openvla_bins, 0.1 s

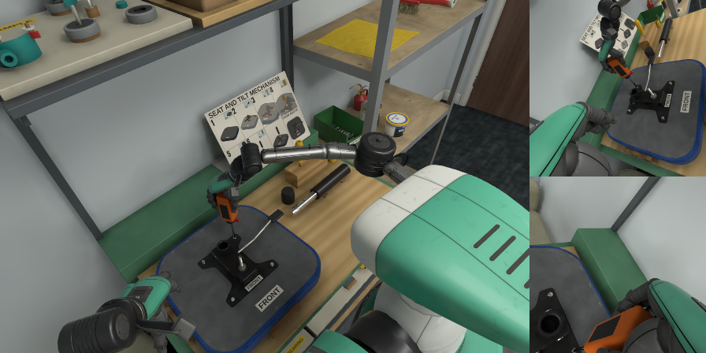R -119 92 1031, 10 72 69, -96 -11 25, 35, tips 20 19 124, 19 69 126, 4 69 125, -11 68 121, -28 86 110. L -176 260 630, 7 71 70, -2 70 -71, 96, tips 15 12 123, 21 -106 124, 4 -106 125, -13 -107 122, -28 -104 102. Base. Camera 1027, -8 -72 -69

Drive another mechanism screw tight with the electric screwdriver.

129 127 127 127 121 121 51 128 128 128 128 127 127 128 128 128 128 128 128 128 128 128 128 128 128 128 128 128 255 128 128 128 128 128 128 128 128 128 128 128 128 128 128 128 128 128 128
